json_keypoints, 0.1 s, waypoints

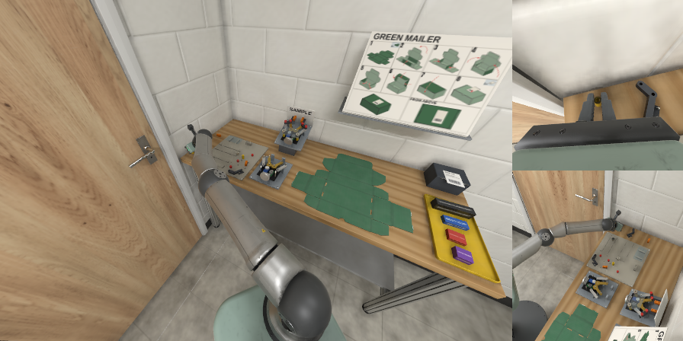R 901 186 18, 63 37 -68, 51 -86 0, 12. Base. Head -21 44. Camera 9 121 627, 67 -26 -69, -36 -93 0
{"arm": {"points": [825.0, 141.3, 99.7, 892.4, 199.7, 17.8, 908.8, 171.7, 17.8]}, "base": [0.0, 0.0, 0.000], "head": [-0.365, 0.766]}

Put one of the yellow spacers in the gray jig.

{"arm": {"points": [824.2, 139.8, 107.8, 894.9, 192.5, 25.8, 904.9, 175.2, 25.8]}, "base": [0.0, 0.1, 0.001], "head": [-0.362, 0.765]}
